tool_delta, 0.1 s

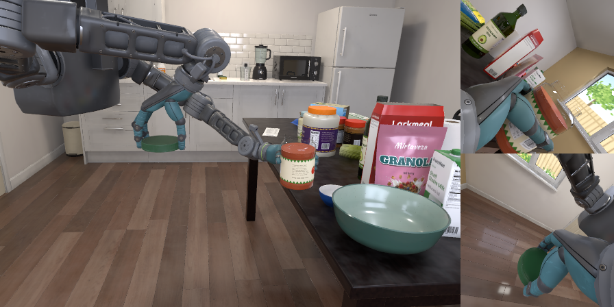R -147 190 670, 0 100 -1, -99 1 16, 78, tips 15 1 124, 21 93 125, 4 94 125, -13 89 122. L 202 287 873, 10 -1 -100, -99 6 -10, 93, tips 14 9 124, 20 -100 126, 3 -99 126, -13 -99 123. Base. Camera 423, 1 30 95, 100 -2 0

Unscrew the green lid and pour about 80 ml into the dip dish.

R500499499500500500485t501549491i499471499m501484499r501493500 L503450478518492507485t504454502i499519502m501522498r501509501 B500500500
